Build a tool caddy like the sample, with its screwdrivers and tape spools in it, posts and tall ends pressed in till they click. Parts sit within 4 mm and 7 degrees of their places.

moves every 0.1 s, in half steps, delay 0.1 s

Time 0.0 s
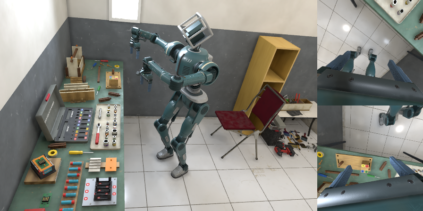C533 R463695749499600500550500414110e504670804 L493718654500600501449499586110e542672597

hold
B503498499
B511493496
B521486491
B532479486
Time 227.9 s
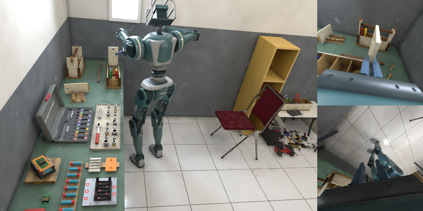C533 R529709835496596474594495467031e601659824 L413724808408535484483500599008e432661766

L502568500e505570495
L500548500e506552497
L500526500e501530496
hold
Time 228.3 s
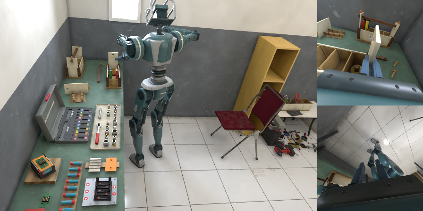C533 R529709835496596474594495467031e601659824 L412736808408535484483500599008e433672765

L500502500
hold
hold
L500504500500500502500
L498508500
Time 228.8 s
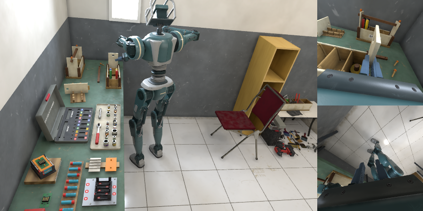C533 R529709835496596474594495467031e601658824 L413737808408535484483500599008e433672765

L498508500
L500506502
L500506502
L500508502
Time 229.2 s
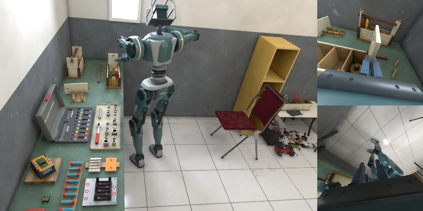C533 R529709835496596474594495467031e601658824 L412738808408535484483500599008e433674765

L500508500e497514496
L500512500e495520493
L498508500
hold
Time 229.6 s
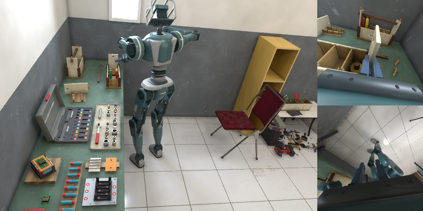C533 R529709835496596474594495467031e601659824 L412740808408535484483500599008e433677764

hold
L500504500
L500510500
L500516502
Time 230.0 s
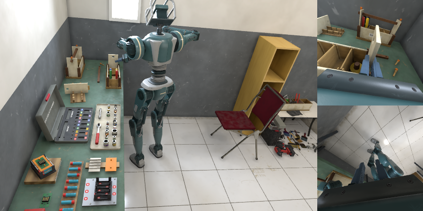C533 R529709835496596474594495467031e601659824 L412741808408535484483500599008e433678764

L500518502
L500524500
L498528500
L496530501
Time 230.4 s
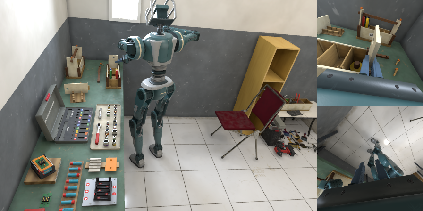C533 R530709834496596474594495467031e601658824 L413742809407533484483500599008e435680764

L496526501
hold
L496520501501500496500
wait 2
L500510500
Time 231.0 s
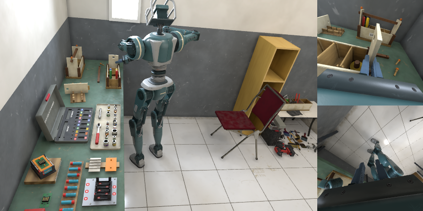C533 R530709834496596474594495467031e601659824 L413743809407533484483500598008e436680764

L502502500501500496510
L502500502501500496508
hold
hold
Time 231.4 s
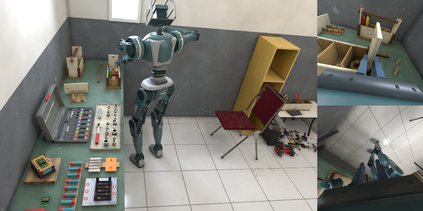C533 R529709835496596474594495467031e601659824 L413743809407534484483499599016e435680764

hold
hold
L500482500
L500460500
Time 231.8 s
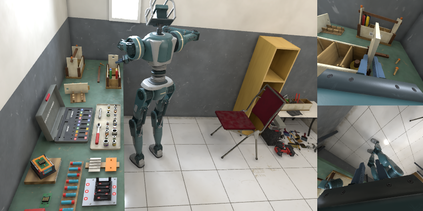C533 R529709835496596474594495467031e601659824 L413743809408535484483499599016e434679764

L500436500
L500424498
L500418500
L496422499e480444500
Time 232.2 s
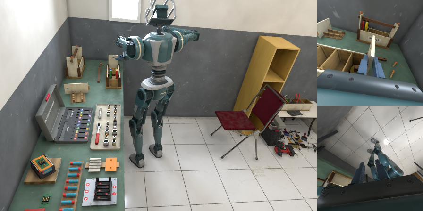C533 R529709835496596474594495467031e601659824 L413729809408535484483499599016e428668764

L486444499
L477470496
L481492497
hold
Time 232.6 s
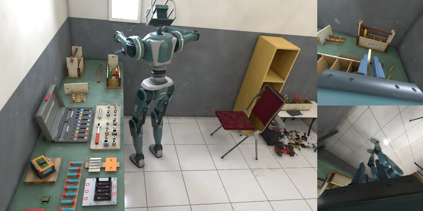C533 R529709835496596474594495467031e601659824 L410719808408535484483499599016e424662763

hold
L502500500498500500485
hold
L500500500500500500500
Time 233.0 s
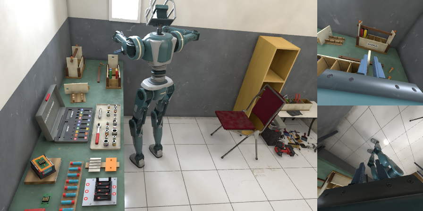C533 R529709835496596474594495467031e601659824 L410719808407534484483500599010e424662763

hold
L500502500
L500508500
L500514500
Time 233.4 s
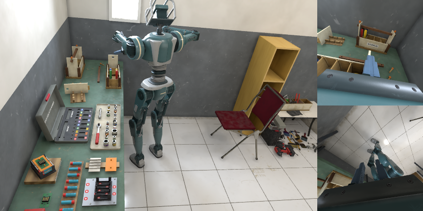C533 R529709835496596474594495467031e601659824 L410719808407535484483500599000e425662763

L500520500
L500524500
L500526500
L500534498
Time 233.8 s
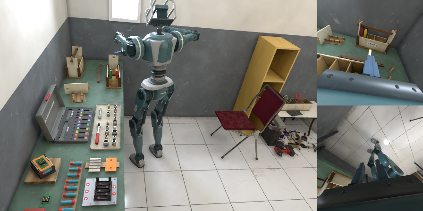C533 R529709834496596474594495467031e601658824 L410721808407533484483499598000e426665763

L500536498
hold
hold
L502518500
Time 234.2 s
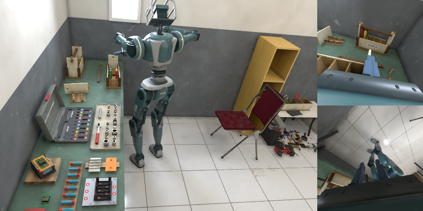C533 R530709834496596474594495467031e601659824 L409721808406530484482498598000e426666764

L502498500
L502468498e482460493
Re500498502 L499438492500500490500e478436492
L493436473503500481500e461414476
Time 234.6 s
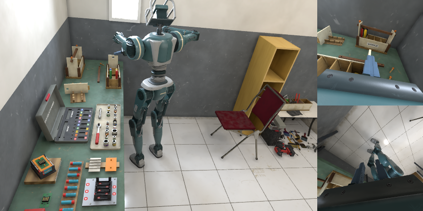C533 R529709835497596474594495467031e601659824 L410717808407534484483500599000e423658762

L488454447505500471500e444408457
L482474424508498464500e427410434
L479488408507498462500
L478498398505498462500
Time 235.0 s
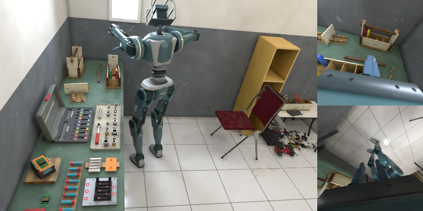C533 R529709835496596474594495467031e601659824 L407709796416553486483499599000e409641750

L477504394506500464500
L477508394504500467500
L479508392504500467500e432490372
L477510392504498467500e443498362
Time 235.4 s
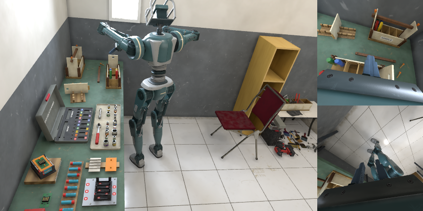C533 R529709835496596474594495467031e601659824 L403709774432573489484499599000e393638725

L479512392504498467500e450516348
L479512396504500465500e462530332
L480508400505500462500e483534326
L484504409505498462500
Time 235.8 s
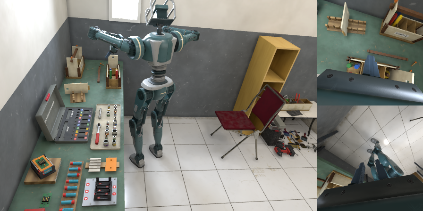C533 R529709835496596474594495467031e601659824 L398711753452588493484499599000e385643691

L489500425504498465500
L493494448503500473500
L497490470503500483500
L498492486
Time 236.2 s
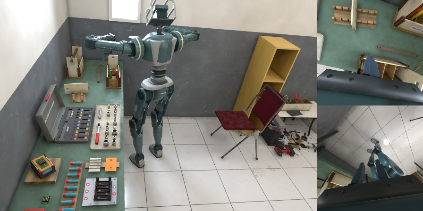C533 R529709835496596474594495467031e601659824 L396710739473596496484499599000e389649668

hold
hold
L500500500
B499501500
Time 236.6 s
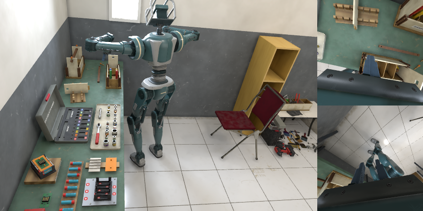C533 R529709835496596474594495467031e601659824 L396709738474597496484499599000e389650668

B491504500
B477509500
B462514501
B453518501
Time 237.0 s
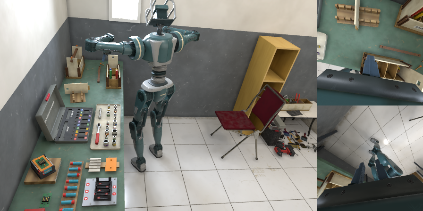C533 R530710829497596473594494467031e604659815 L397710732474597496483500599000e391650659

B450519501
B455517500
B467513500
B483507500
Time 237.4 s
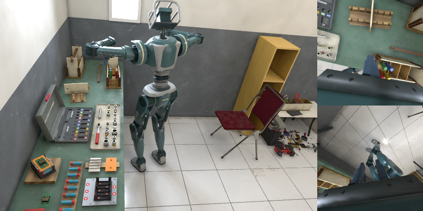C533 R536709808496597474594495468031e609659796 L403709711474597496483499599000e397650640

hold
hold
hold
hold
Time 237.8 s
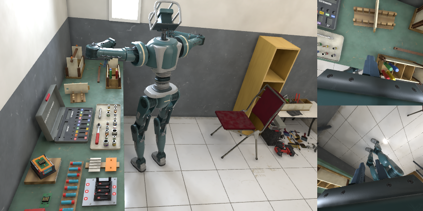C533 R537709806496596474594495468031e609659795 L404710709474597496483499599000e397650639

hold
hold
hold
R500502500 L500502500
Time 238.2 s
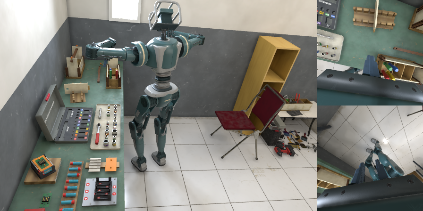C533 R537709806496596474594495468031e609659795 L404709709474597496483499599000e397650639

R500508500e500508500 L500508500e500508500
R500520500e500522500 L500520500e500522500
R500534500e500536500 L500534500e500536500
R500544500e500542500 L500544500e500542500
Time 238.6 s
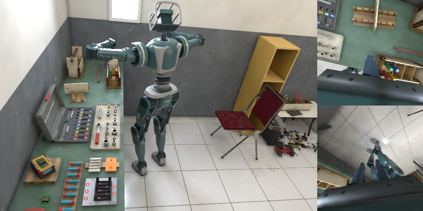C533 R537712806496596474594495468031e609663795 L404713709474597496483499599000e397654639

R500554500e500544500 L500554500e500546500
R500554500e500548500 L500554500e500548500
R500550500e500548500 L500550500e500548500
R500548500e500548500 L500548500e500548500
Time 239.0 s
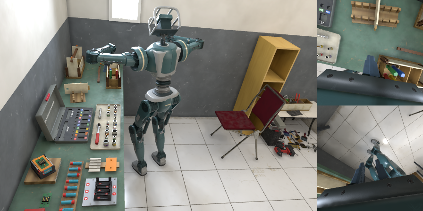C533 R537723806496596474594495468031e609672795 L404723709474597496483499599000e397664639

R500546500e500546500 L500546500e500546500
R500544500e500546500 L500544500e500546500
R500544500e500546500 L500546500e500546500
R500548500e500546500 L500548500e500546500
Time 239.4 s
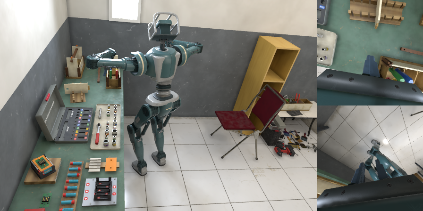C533 R537733806496596474594495468031e609682795 L404733709474597496483499599000e397673639

R500546500e500546500 L500546500e500546500
R500544500e500548500 L500544500e500546500
R500544500e500546500 L500544500e500546500
R500542500e500544500 L500540500e500544500
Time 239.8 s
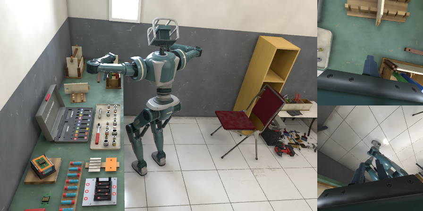C533 R537743806496596474594495468031e609692795 L404743709474597496483499599000e397683639

R500534500e500540500 L500532500e502540498
R500520500e500530500 L500520500e502530498
R500508500
L500502500
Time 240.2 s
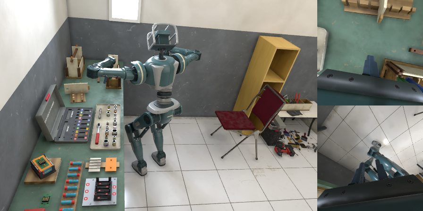C533 R537749806496596474594495468031e609698795 L404749709474597496483499599000e397689639

hold
hold
hold
L489492498500500498516
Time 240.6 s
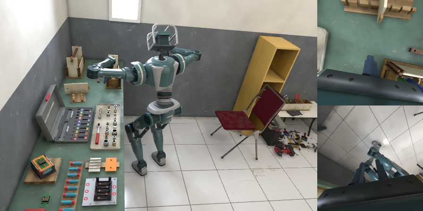C533 R537749806496596474594495468031e609698795 L404749709474597496483499599000e397689639

L475482494501498496500
L447476489503496493500
L423478481503494491500
L409482478502494489500
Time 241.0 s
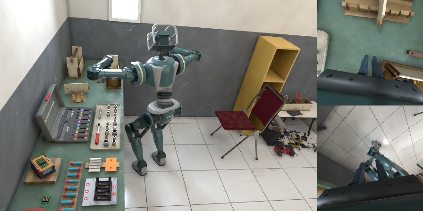C533 R537749806496596474594495468031e609698795 L396745707478597497481499598016e399691633

L403486479503496491500
L401490479501496492500
L400492477501496494500
L401494479501496494500
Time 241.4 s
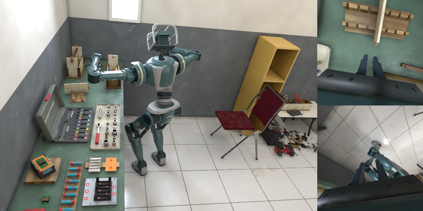C533 R537749806496596474594495468031e609698795 L376742702485599498478499597016e400693630

L401494479501496494500e493484518
L401496479501496494500
L398498478501496494500
L400504477503496493500
